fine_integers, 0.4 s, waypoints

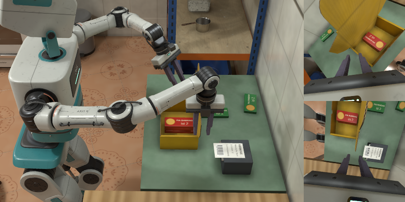R 620 -184 1036, 0 7 -100, 100 -1 0, 35. L 554 153 991, 43 -19 -88, -65 -74 -16, 36. Base. Camera 466 -1223 2083, -2 76 -66, 100 1 -1
62025,-18401,103561,-21973,-21772,-692,3524,55416,15315,99081,28205,-11198,7525,3551,0,0,0

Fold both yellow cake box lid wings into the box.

62026,-18399,103568,-21979,-21766,-668,3524,58865,22018,102140,25786,-17238,4339,3551,25,11,2
